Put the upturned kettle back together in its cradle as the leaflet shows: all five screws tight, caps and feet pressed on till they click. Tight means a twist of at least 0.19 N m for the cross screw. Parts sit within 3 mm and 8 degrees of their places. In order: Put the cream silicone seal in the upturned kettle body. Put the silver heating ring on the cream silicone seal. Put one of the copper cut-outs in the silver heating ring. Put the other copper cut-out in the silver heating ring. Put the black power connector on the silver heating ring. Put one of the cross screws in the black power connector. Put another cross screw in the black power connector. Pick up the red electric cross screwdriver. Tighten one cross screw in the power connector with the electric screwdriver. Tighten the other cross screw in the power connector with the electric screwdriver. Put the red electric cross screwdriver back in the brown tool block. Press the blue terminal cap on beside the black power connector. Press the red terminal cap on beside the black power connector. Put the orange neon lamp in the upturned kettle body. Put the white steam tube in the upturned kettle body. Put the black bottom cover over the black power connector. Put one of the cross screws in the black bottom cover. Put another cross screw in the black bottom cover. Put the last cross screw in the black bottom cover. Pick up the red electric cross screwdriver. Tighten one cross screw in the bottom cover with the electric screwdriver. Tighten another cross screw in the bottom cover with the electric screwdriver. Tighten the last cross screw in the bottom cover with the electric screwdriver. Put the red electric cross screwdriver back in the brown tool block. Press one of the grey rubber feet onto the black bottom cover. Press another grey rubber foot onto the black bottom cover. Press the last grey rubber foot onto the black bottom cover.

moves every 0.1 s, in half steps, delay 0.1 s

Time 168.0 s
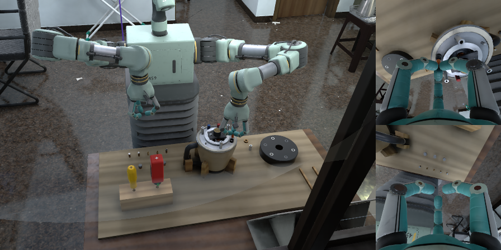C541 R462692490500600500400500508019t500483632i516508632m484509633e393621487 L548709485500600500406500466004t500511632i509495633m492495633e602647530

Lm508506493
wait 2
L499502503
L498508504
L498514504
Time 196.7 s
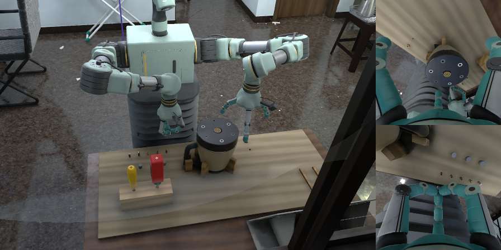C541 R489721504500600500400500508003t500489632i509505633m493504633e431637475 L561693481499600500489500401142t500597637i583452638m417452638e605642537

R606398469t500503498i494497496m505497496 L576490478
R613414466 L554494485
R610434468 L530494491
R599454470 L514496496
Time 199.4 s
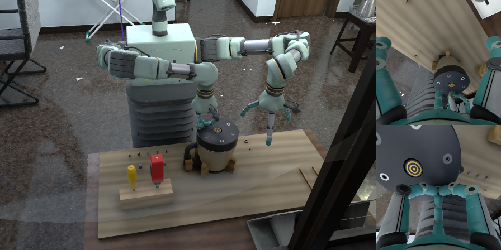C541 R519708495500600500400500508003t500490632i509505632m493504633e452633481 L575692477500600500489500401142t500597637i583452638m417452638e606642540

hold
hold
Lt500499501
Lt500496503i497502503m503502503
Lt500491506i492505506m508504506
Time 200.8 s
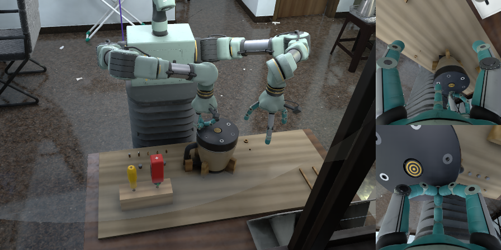C541 R519708495500600500400500508003t500489632i509505632m493504633e452633481 L575692477500600500489500401128t500572647i562464647m438464647e606642540

R498494501t500497500i503502500m497502500 Lt500492499i492505499m508505499
R498478501t500495500i504502500m496502500 Lt500494500i491505500m509505500
R493458500t500496500i505503500m494504500 L495494503t500495501i491505500m510506500
R466444488m495503500 L484482505t500494500i490506500m510506500
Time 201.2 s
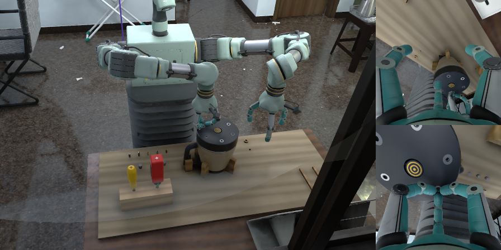C541 R519706495500600500400500508012t500485632i512507632m489506632e451632482 L575692477500600500489500401109t500565647i553469647m447469647e606642540

R433442476 L469468508500498500500t500493500i490505500m510506500
R397454461 L435466513500494500500t500492500i490506500m510506500
R376464450 L402472517500492500500t500492500i490506498m510506498
R364476446t500500501 L372486522500490500500t500492500i490506494m510506494
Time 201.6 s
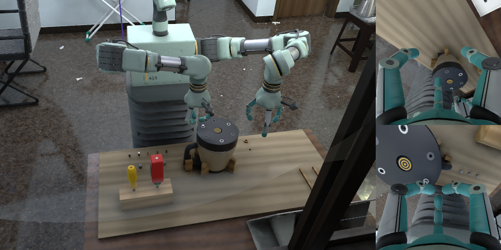C541 R507699490501600500400501508017t500484632i514508632m486508633e438627480 L568688478500600500491500400084t500555647i541476646m459476646e604639537

R360480444 L360500525500488500500t500492500i490506490m510506490
R360482444 L355514528500488500500t500492500i489506488m511506488
R360484444 L355524528500488500500t500488494i490506492m510506492
R360486444 L356530530500488500500t500488491i492505496m508505496
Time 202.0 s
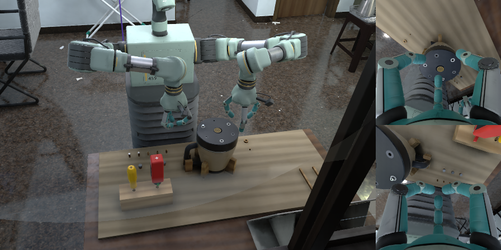C541 R483696479501600500400501508017t500484633i514508632m486508633e416625479 L543690482501600500498500400051t500541643i526485634m475485633e598639528

R360486444 L355534528501488502500t500489488i498501499m502501499
R359486445 L355536528501488502500t500489491i497502499m503501499e423514412
R360486444 L355540528501488502500t500491495
R360488444 L356542527500488500500t500495500i498501499m501501499
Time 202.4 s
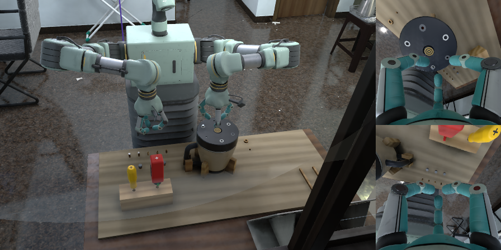C541 R465694470501600500400501508017t500484633i514508632m486508633e396626483 L524695485501600500504500400038t500529633i523487633m478487633e587640514

R360488444 L357546529500488500500t500504503i496502498m504503498
R361488446e403508545 L359548528501488502500t500506502i499500500m500501500
R364488446e415508545 L361552527499488503500t500497498i500500501
R377490452e429508540 L363554527499488503500t500492496i499500500m501500500
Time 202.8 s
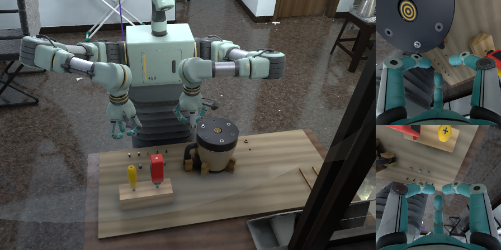C541 R443693461501600501400501508017t500484633i514508632m486508633e379627489 L502702488501600500510500401037t500531635i521488632m479488632e570644500

R395492458 L365558526498488501500t500490496i496502498m504502498
R419494469 L365560526500488500500t500498499i501500500m499499500
R443494477 L368564527500490500500t500501501i502499501m498499501
R466494488 L371566527501490502500
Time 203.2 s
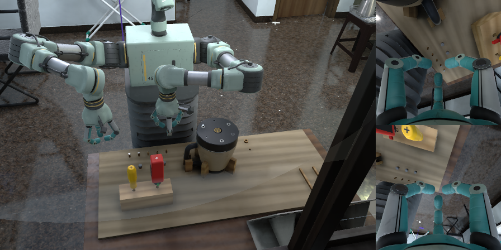C541 R428692454501600501400501508017t500484633i514508632m486508633e370629494 L478713492501600500517500401032t500524632i521488632m479488632e550651490

L372570526499490503500
L376574524499490503500
L378580525498490501500
L385588523498490501500
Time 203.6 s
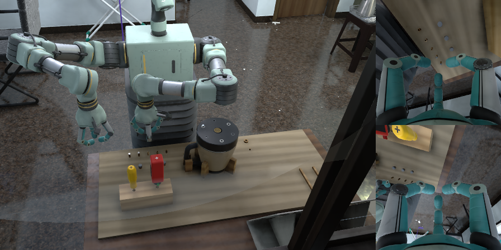C541 R427692453501600500400501508017t500484633i514508632m486508633e370629495 L460724495501600501522501402033t500525633i521488633m478488632e529660486

L393592522498490501500
L415592518
L436586515498494501500
L460570511
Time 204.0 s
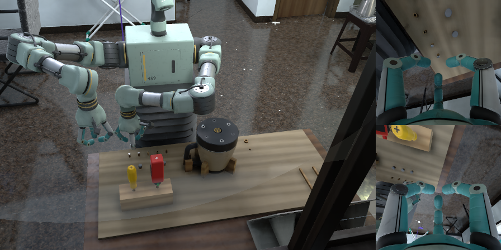C541 R426692453501600500400501508017t500484633i514508632m486508633e370629495 L444740497501600500526500404033t500525633i521488633m478488632e514671487

L478554507
L490532504
L497516502
hold
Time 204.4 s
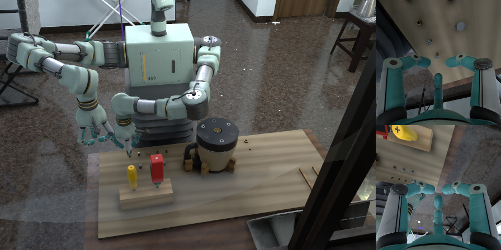C541 R427692453501600500400500508017t500484633i514508632m486508633e370629495 L442745497501600500527500404033t500525633i521488633m478488632e511676487

hold
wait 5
R505498504 L505498504
R507498503
hold
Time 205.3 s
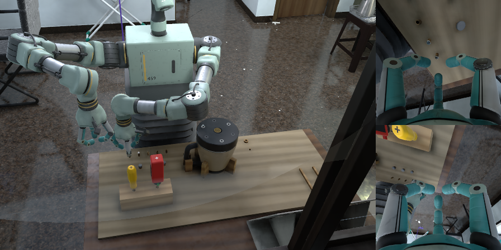C541 R427692453501600500400501508017t500484633i514508632m486508633e370629495 L442746498501600500527500404033t500525633i521488633m478488632e511676487

L504498502
hold
R502496503
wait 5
L503516505t500494500i496502500m504502500
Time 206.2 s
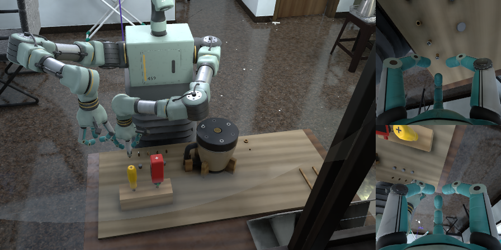C541 R427692454501600500400501508017t500484633i514508632m486508633e370629494 L443746498501600500527500404033t500525633i521488633m478488632e511676487

L506536506
L506548506501500502500i496503500m504502500
L505544504t500497500i496503500m504502500
L502528503t500497500i496503500m504502500
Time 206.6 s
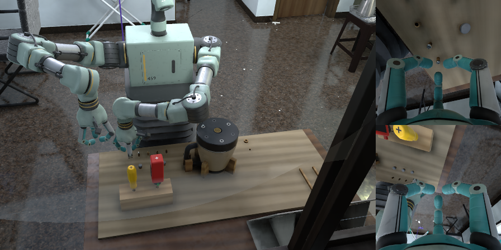C541 R427692453501600500400501508017t500484633i514508632m486508633e370629494 L443752498500600500527500404022t500519633i517490633m483490632e512681488

L501514502t500497500i496502500m504502500
Lt500496500i495502500m504503500
Lt500496500i495502500m504503500
Lt500496500i496503500m504503500
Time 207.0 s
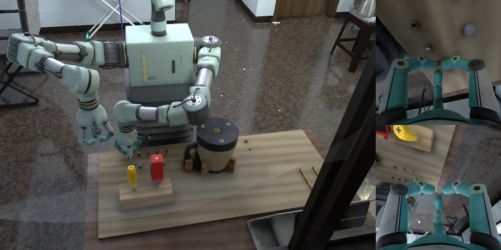C541 R427692454501600500400501508017t500484633i514508632m486508633e370629494 L443754498500600500527501404010t500513633i511493633m488493632e512682488

Lt500496500i496503500m504502500
Lt500495500i496503500m504502500
Lt500495500i495502500m504502500
Lt500499499i498501498m502501499
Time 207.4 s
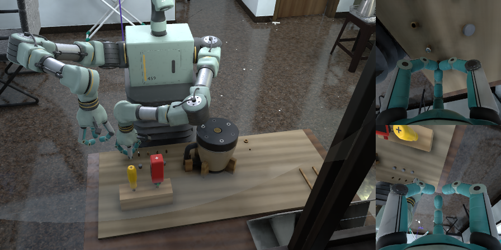C541 R427692454501600500400501508017t500484633i514508632m486508633e370629494 L443754498500600500527500404004t500509633i508495634m491495633e512682488

Lt500498497i495502495m504502496
Li495503495m505503496
Li496502497
hold
Lt500497498i495503496m505503496
L501496502t500496498i494503496m506503496
L501482502t500496497i493504495m507503495
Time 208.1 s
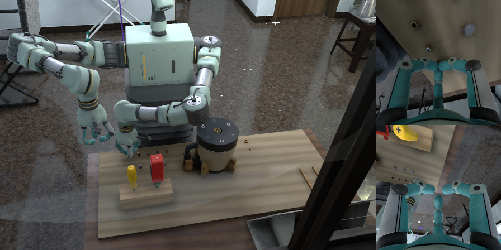C541 R427692454501600500400501508017t500484633i514508632m486508633e370629494 L443754498500600500527500404003t500510632i508496632m491495632e512682488

L501462502
L501428502m507504495
L507402503
L534388502
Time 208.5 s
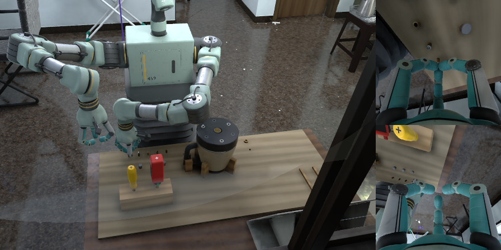C541 R427692453501600500400501508017t500484633i514508632m486508633e370629494 L443748498500600500527500404003t500510632i508496632m491495632e512676487

L566388503
L598398502
L618408503
L627416502
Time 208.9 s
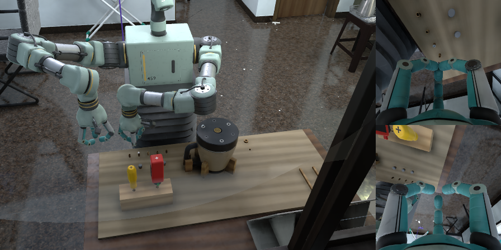C541 R427692454501600500400501508017t500484633i514508632m486508633e370629494 L453731498499600500527500404003t500510632i508496632m491495632e524665486

L631422502e629452509
L634426503
L634430503
L637434503
